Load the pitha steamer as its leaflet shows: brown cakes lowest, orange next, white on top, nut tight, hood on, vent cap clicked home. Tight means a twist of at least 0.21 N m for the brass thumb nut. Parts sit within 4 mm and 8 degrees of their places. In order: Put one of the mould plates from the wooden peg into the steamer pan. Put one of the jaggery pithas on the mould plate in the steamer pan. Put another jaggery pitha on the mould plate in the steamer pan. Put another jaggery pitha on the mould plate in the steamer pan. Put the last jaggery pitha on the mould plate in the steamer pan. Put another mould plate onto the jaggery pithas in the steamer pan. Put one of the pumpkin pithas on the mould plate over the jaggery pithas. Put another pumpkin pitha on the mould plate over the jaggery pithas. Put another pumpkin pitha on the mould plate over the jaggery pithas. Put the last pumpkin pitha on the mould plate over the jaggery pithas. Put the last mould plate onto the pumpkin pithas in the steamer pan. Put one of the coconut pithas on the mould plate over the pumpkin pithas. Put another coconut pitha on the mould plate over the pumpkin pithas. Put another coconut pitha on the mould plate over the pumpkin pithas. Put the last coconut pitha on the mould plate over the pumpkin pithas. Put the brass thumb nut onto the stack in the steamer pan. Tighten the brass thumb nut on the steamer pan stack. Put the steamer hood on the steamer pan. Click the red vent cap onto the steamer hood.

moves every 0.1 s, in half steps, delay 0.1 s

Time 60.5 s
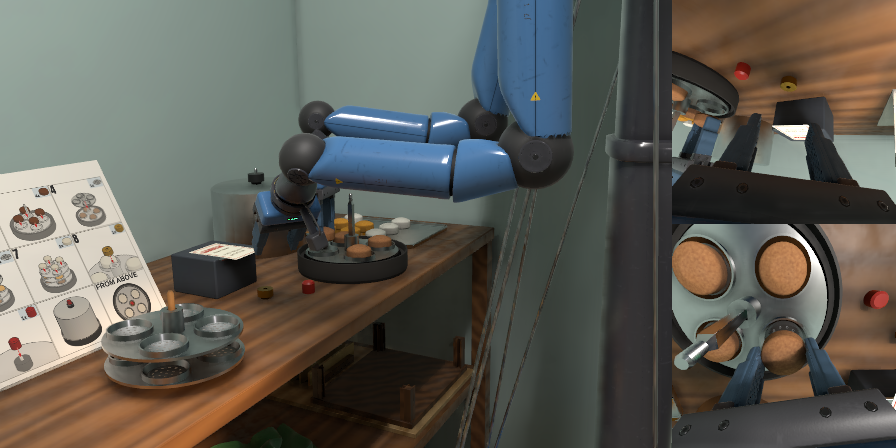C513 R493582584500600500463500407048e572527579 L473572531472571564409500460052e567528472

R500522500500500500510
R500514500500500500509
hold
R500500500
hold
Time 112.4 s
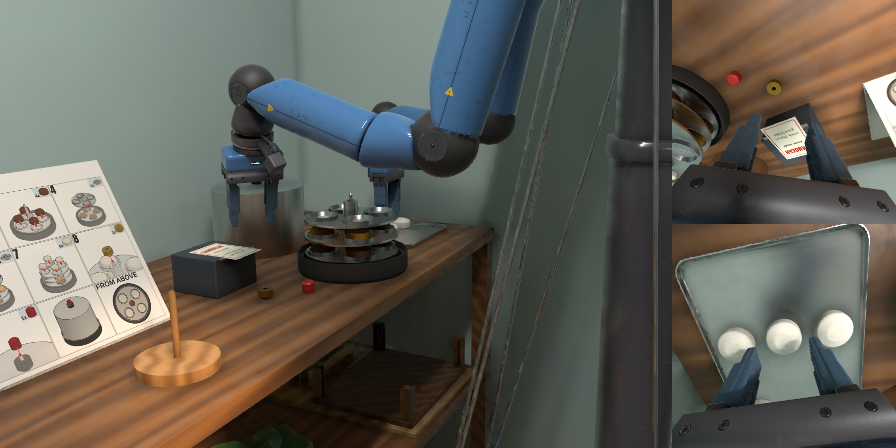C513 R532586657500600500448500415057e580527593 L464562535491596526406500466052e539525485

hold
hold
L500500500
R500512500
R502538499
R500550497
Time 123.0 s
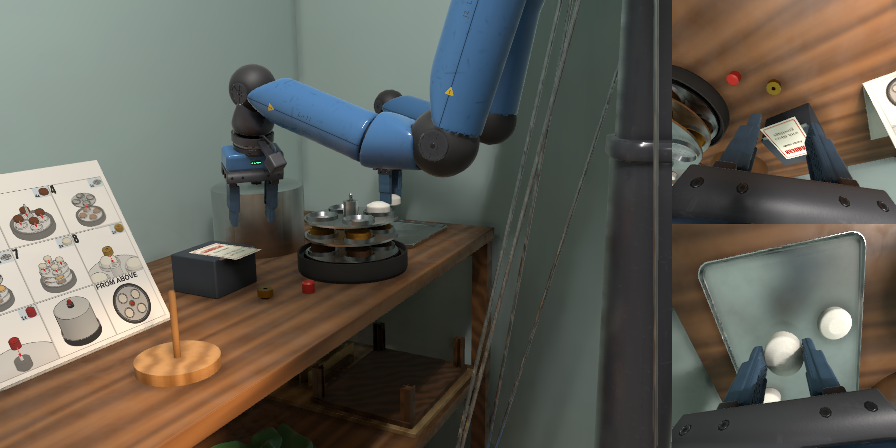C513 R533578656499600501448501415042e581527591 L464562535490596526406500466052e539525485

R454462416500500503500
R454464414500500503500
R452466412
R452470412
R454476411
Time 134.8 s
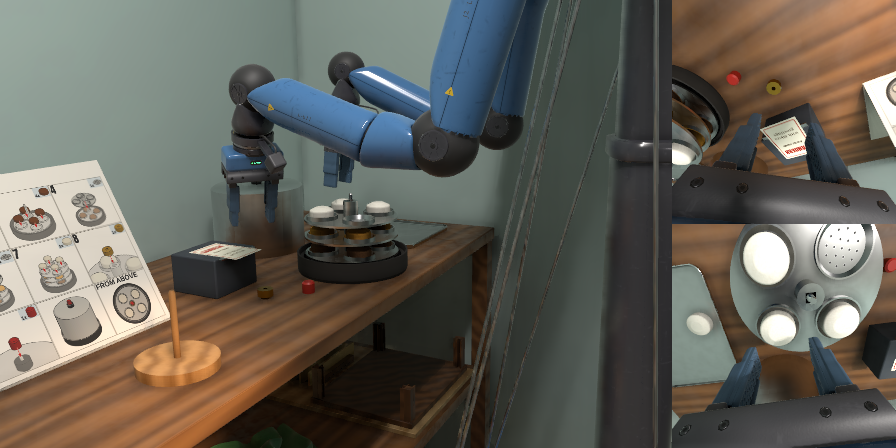C513 R503558604490599505452499412056e581528580 L464562535490596526406500466052e539525485

R544532583499502493500
R544536583499502493500
R544538583498504494500
R544540583496504493500
R541542580499504493500
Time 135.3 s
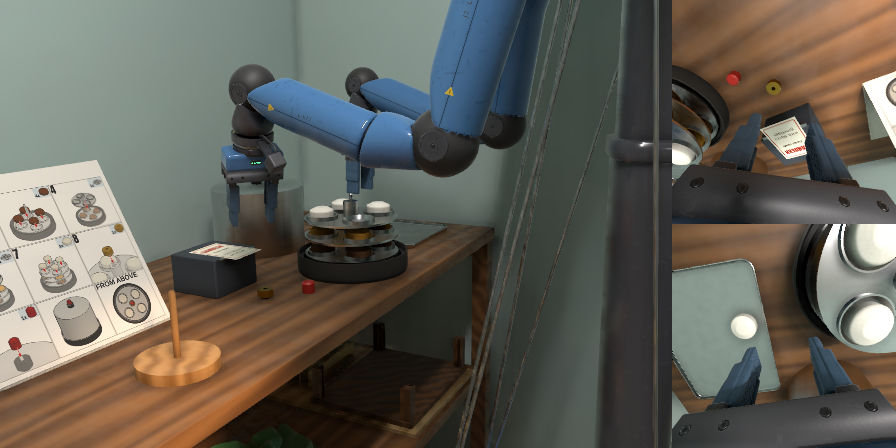C513 R515567627495600501450499414056e582528583 L464562535490596526406500466052e539525485

R533558564501504494500
R524572545499502496500
R512564524
R505548509
R501526502
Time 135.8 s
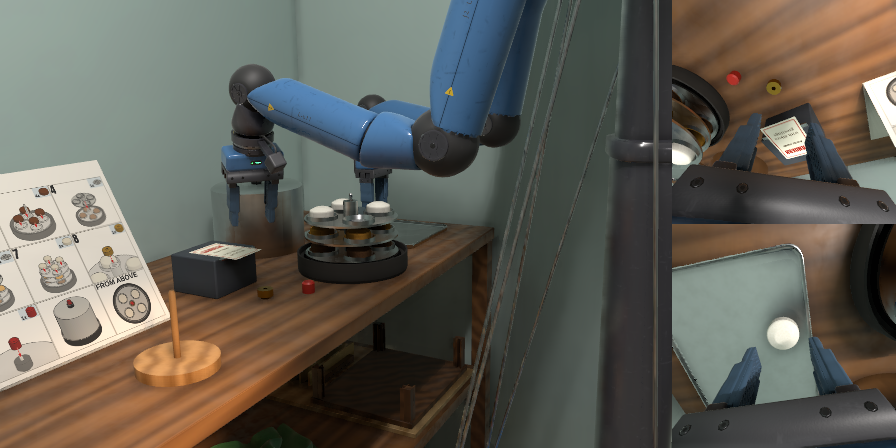C513 R523583642500600499448499415056e581527587 L464562535490596526406500466052e539525485

R502508499
hold
hold
R497524500
R496550498
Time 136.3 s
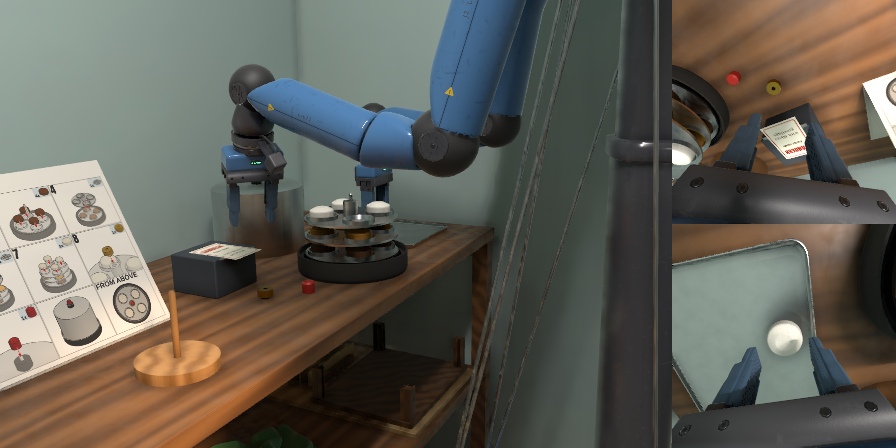C513 R523587642500600500448500415056e581527587 L464562535490596526406500466052e539525485

R499552498
R500540500
R500522500
hold
hold
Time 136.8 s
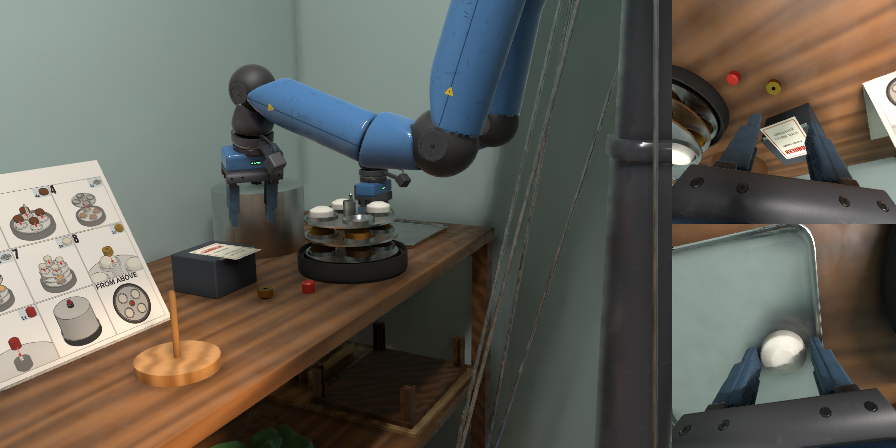C513 R523597642500600500448500415056e580527588 L464562535490596526406500466052e539525485

R502498499500500500484
hold
hold
hold
R500500500
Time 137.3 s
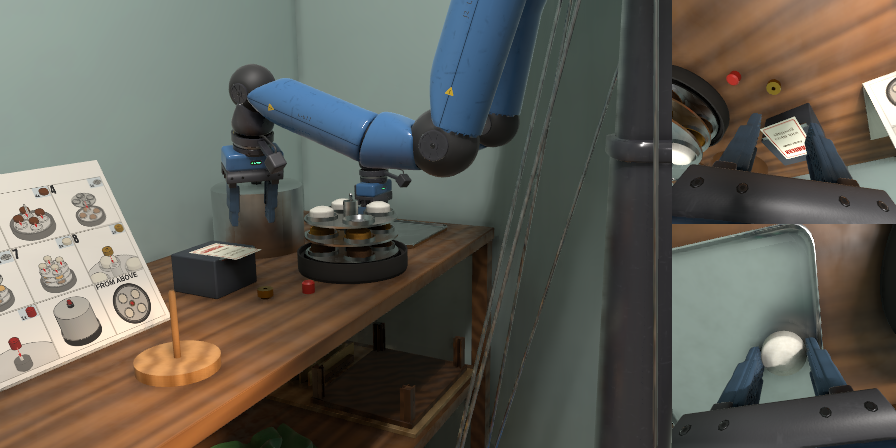C513 R523597642500600500448500415048e580527588 L464562535490596526406500466052e539525485

hold
hold
hold
hold
R500494500
R500486500
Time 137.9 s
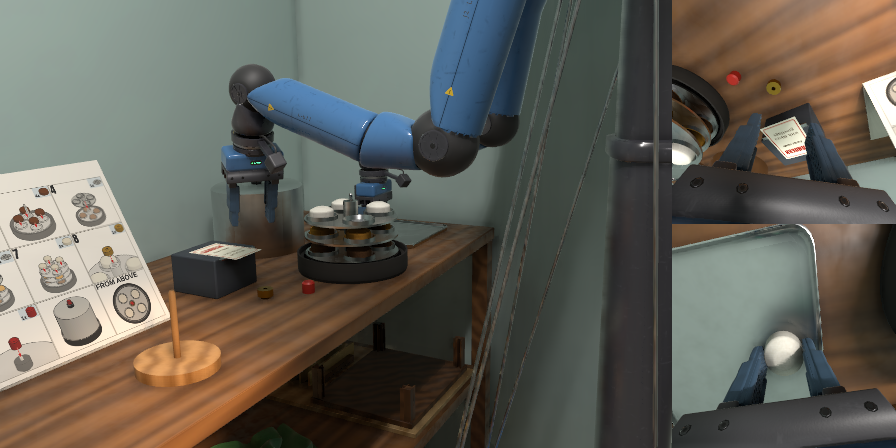C513 R523597642500600500448500415042e580527588 L464562535490596526406500466052e539525485

R500474500
R500466500
R499456496501500502500
R498446488
R495442473501500504500
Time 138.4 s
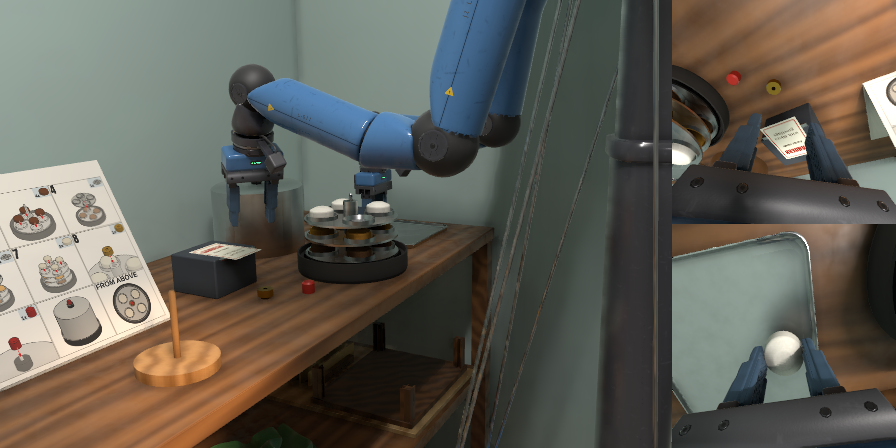C513 R523589642500600500448500415042e581528587 L464562535490596526406500466052e539525485

R491440458502500506500
R487438441501500507500
R485436429502500509500
R484436422502500509500
R485436416502500509500
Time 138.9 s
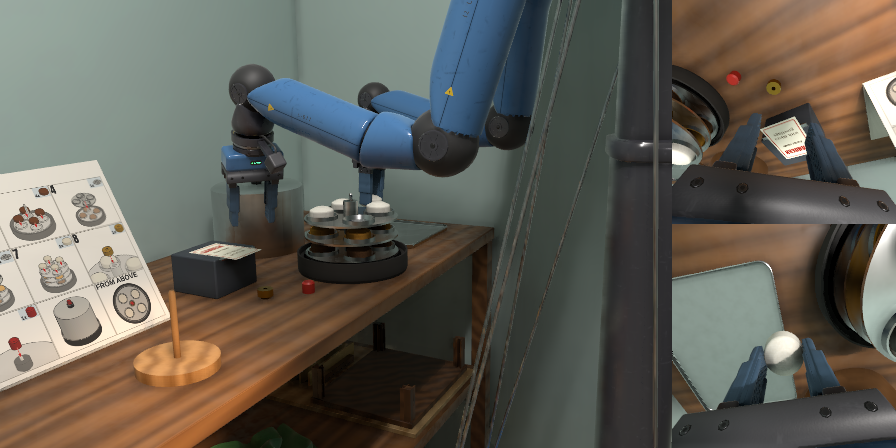C513 R520572629494600502448499415042e587528581 L464562535490596526406500466052e539525485

R484442412501500510500
R481452406499500508500
R482462400
R481470399
R481484396496500501500
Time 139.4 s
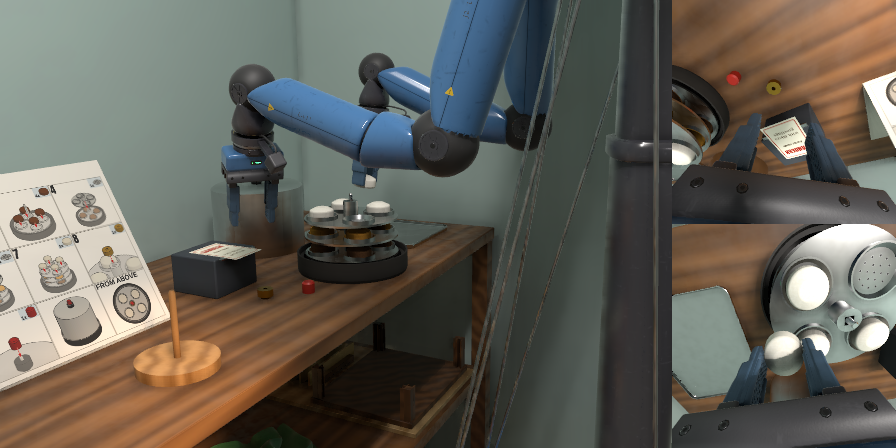C513 R515557601487599504448496415042e593528577 L464562535490596526406500466052e539525485

R481494393494500499500
R485508395493500495500
R486522405494500492500
R491534437497500490500
R498540473498500488500
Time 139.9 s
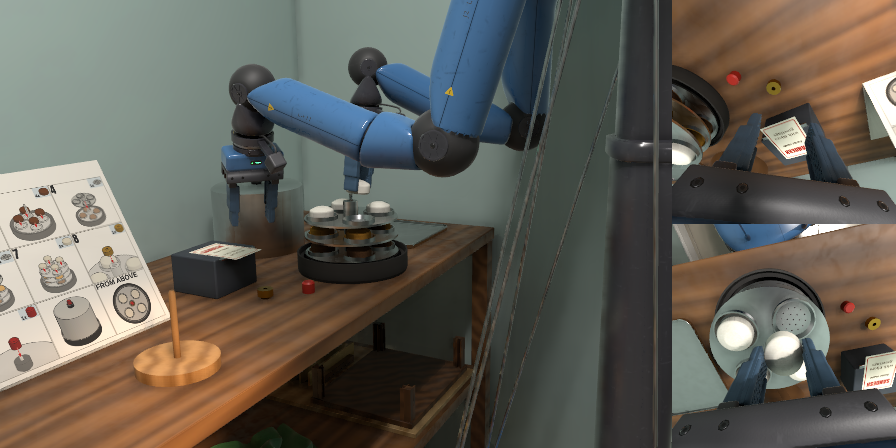C513 R511558576490599501448495415042e591529578 L464562535490596526406500466052e539525485

R499528493
hold
hold
hold
R503512500499500496500
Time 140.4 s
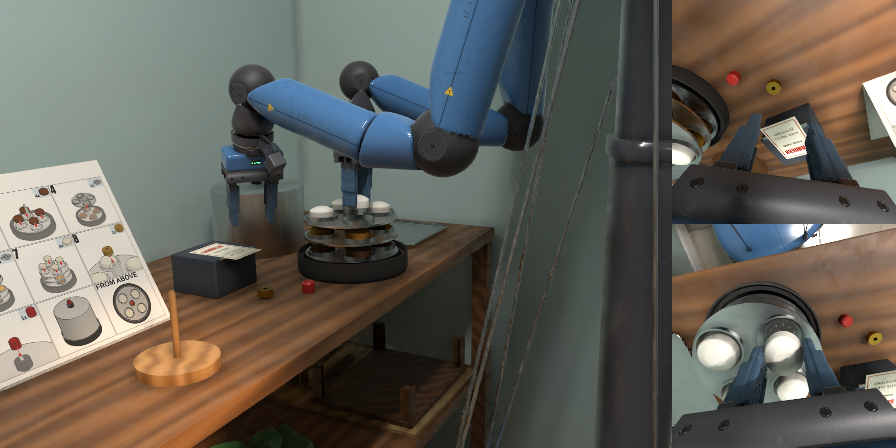C513 R510563573495600500448497415042e589529577 L464562535490596526406500466052e539525485

R503526500499500490500
R501528502501500492500
R500524500500498497515
R502516499
R502506499500500500500
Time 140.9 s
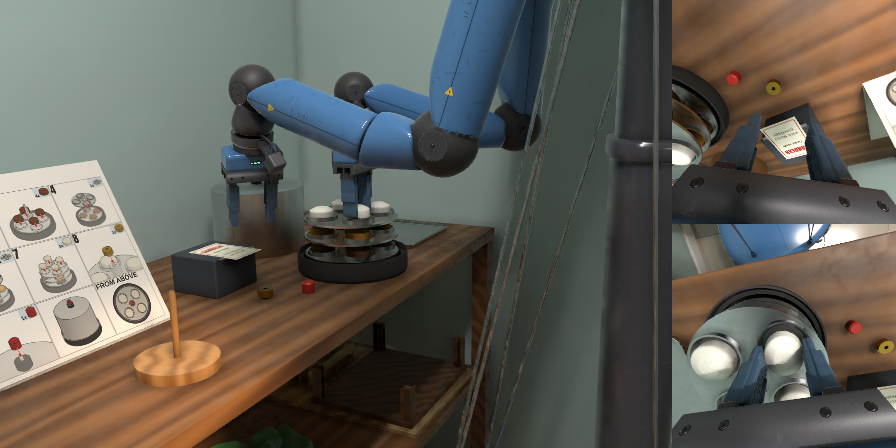C513 R510569573500600500448500415042e588528577 L464562535490596526406500466052e539525485

hold
hold
hold
hold
hold
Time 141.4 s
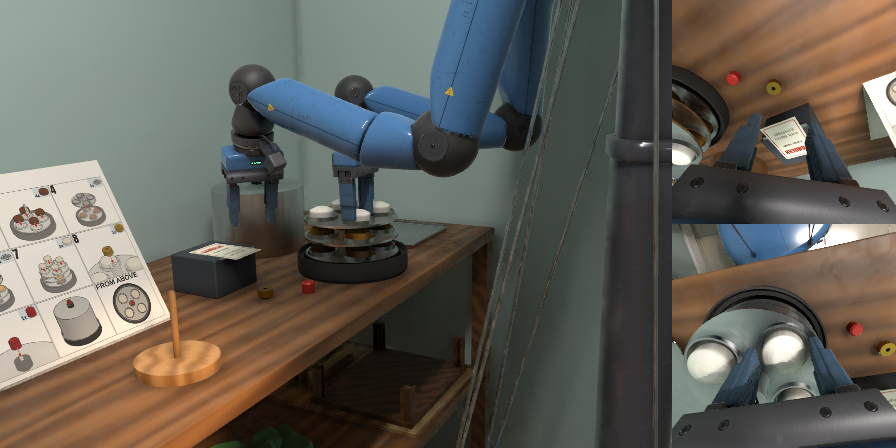C513 R510570573500600500448500415057e589529577 L464562535490596526406500466052e539525485

R500476500500500503500 L502518506495486497492
R504452502501500507500 L504540515489470491500
R525450511502496514500 L505556522485458489500
R552464522501490517500 L505566525481450487500
R577484530503486513500 L508568525480448485500
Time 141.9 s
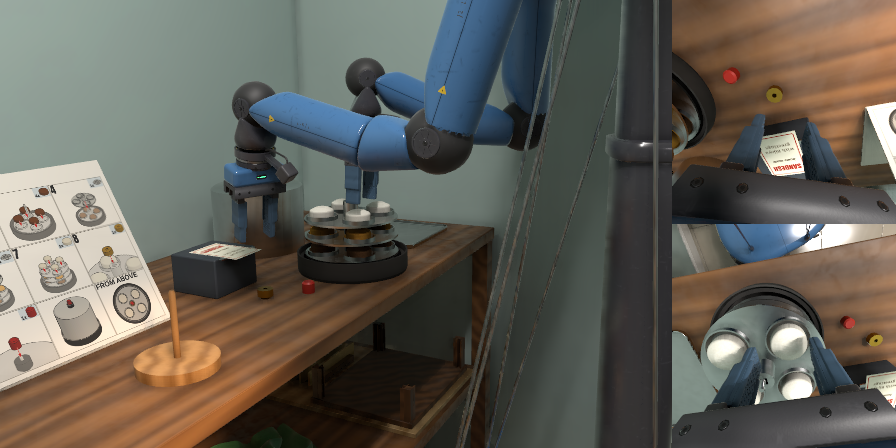C513 R514561574492600500450496413057e592529578 L464572538492599515417502444044e537525488

R594500534504484507500 L508564525483450486500
R598506536505484503500 L508552519487460490500
R598506536507484502500 L506534513491472495500
R596506534508484504500 L502516506496486495500
R591506531507484505500
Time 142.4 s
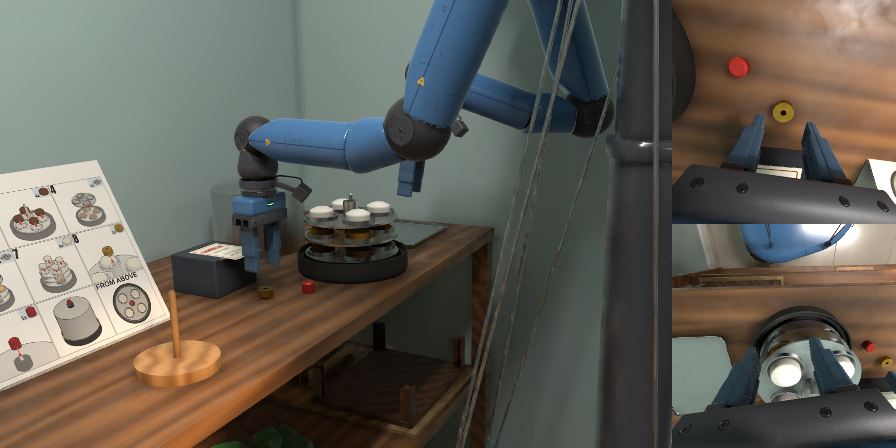C513 R539561584486599503464497407057e622523575 L466586544500600500443499418044e531521496

R572504523504488502500 L500500497500500500500
R550502516503492500500
R523502509 L500500500
R507502505
hold
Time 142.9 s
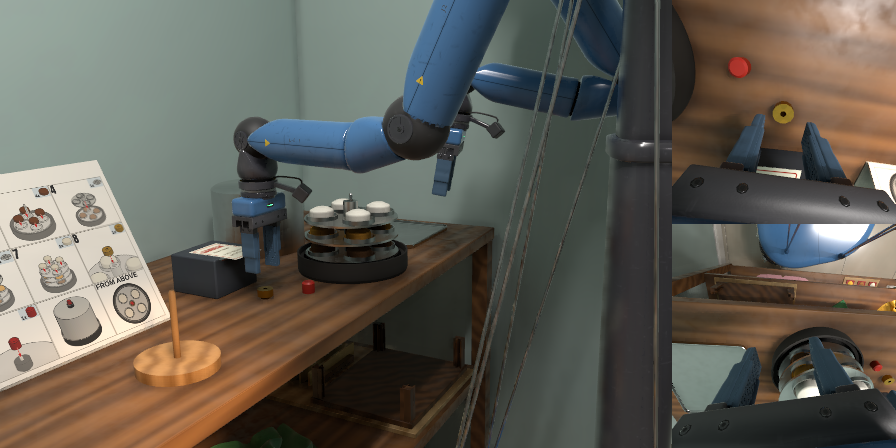C513 R554562588483599504472500404057e639513563 L466586543500600500444500417044e530520496

R500500500
L500502500
L503518500
L503536500
L503540500
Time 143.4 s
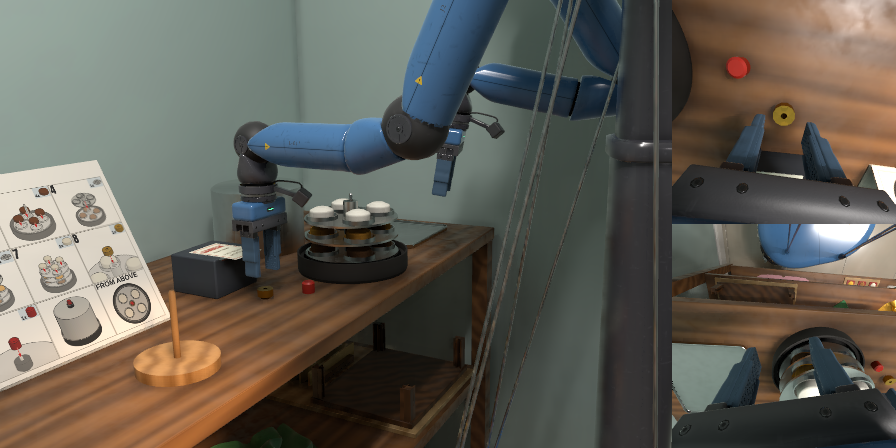C513 R554562588484599505472500404057e640513563 L466589543500600500444500417044e530520496

L501534502
L500530500
L500526500500500500460
L500514500501500502460
L500504500501500502460
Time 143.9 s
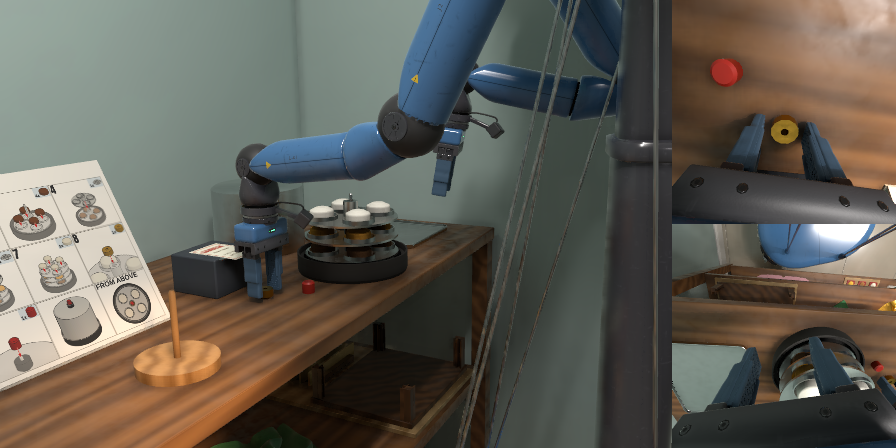C513 R554562588484599504472500404057e640513563 L467598544500600500444500417044e529520498

L502500499
L502500499500500500463
hold
L500494500
L500470500
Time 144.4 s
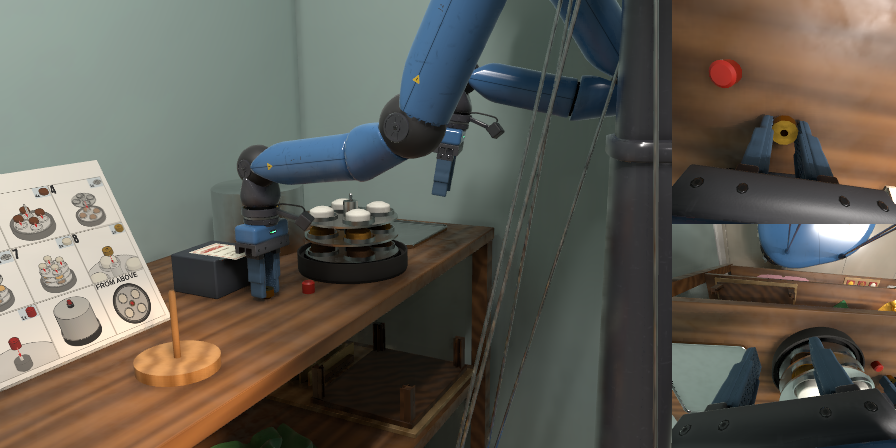C513 R554562588484599504472500404057e640513563 L467598543500600500444500417027e529520497

L501442504500496500500
L513422515499478498500
L526416528499458498500
L538430539500442500500
L544450547500430500500
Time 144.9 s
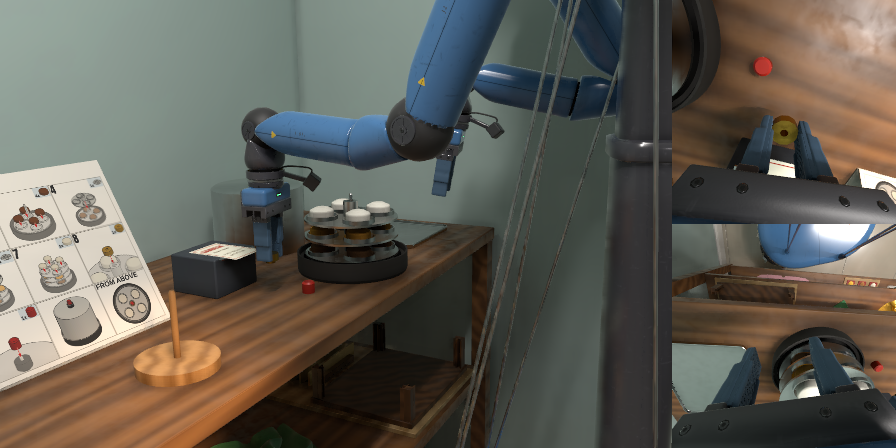C513 R554562588484599505472500404057e639513563 L470580548499600500463500407027e532521497

L545458551502426499500
L544458549502426499500
L545458548499426498500
L545458548499426498500
L544460549502424499500
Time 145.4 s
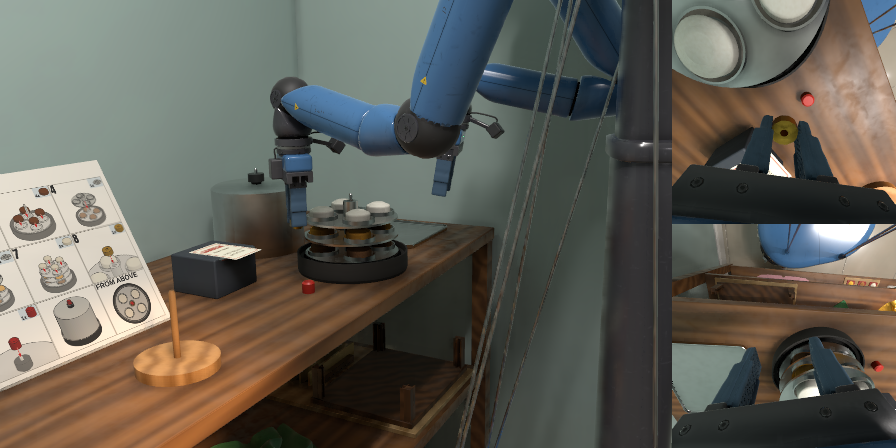C513 R554562588484599505472500404057e640513563 L483568561500600499532499405027e535521501

L544464549502424499500
L545468551500426500500
L547474550500426500500
L545478548500424500500
L545480548500426500500
